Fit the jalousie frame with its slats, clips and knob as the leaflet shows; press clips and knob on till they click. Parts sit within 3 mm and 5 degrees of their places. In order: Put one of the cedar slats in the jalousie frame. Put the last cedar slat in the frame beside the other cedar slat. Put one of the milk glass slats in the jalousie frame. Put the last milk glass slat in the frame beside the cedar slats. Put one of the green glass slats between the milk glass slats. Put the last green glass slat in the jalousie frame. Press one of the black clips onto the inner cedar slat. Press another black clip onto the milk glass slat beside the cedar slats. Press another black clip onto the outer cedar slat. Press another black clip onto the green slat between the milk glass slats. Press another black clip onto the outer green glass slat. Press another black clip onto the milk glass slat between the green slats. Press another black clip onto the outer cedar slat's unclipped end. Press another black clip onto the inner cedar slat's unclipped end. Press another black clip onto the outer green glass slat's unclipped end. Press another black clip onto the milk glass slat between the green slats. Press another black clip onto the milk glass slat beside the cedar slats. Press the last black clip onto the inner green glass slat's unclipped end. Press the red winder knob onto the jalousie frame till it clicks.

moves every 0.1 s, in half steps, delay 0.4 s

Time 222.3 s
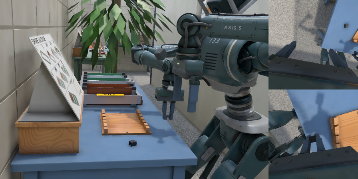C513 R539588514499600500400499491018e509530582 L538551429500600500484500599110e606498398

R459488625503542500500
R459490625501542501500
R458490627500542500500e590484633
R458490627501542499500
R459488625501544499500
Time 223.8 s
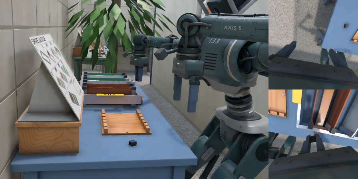C513 R508569607500600500446500584018e562519660 L538551429500600500484500599110e606499398

R478536566501522501500
R487540535501512501500
R495532512
R497518500
hold
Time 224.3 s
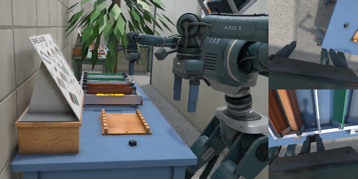C513 R498568638500600500478500598018e569519662 L538551429500600500484500599110e606498398

hold
R500500500
R500502500
R501508501
R504514501
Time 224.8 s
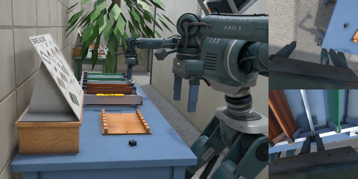C513 R496574643500600501483499599018e569519662 L538551429500600500484500599110e606498398

R503518500499500499500
R500520500
R500522500
R500524500
R500522500
R500526500
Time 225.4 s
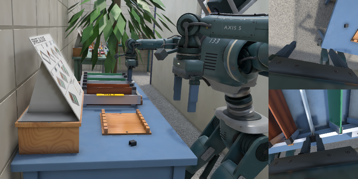C513 R497577643500600500483500599018e570520662 L538551429500600500484500599110e606498398

hold
hold
R501512499
R501502499
R500498500500500500500
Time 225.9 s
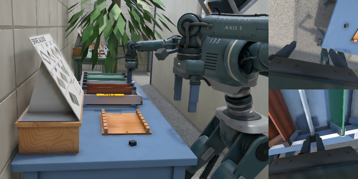C513 R497580643499600500484500599018e569520662 L538551429499600500484500599110e606498398

R500494500
hold
hold
R500498500500500500510
R500500500500500500516
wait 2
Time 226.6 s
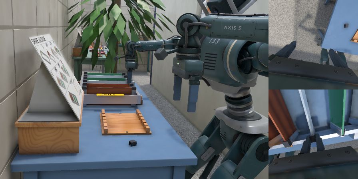C513 R497580643500600500484500599018e569520662 L538551429500600500484500599110e606499398

hold
R501498499
R501484499
R500466497
R501444490500494500500
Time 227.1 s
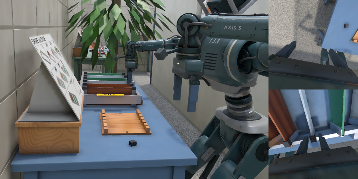C513 R497580643500600500484500599034e569520662 L538551429500600500484500599110e606498398

R502428474501484499500
R504440439501462496500
R506466408501442496500
R508494391503430494500e451496485 Le500500500
R509512386503428494500
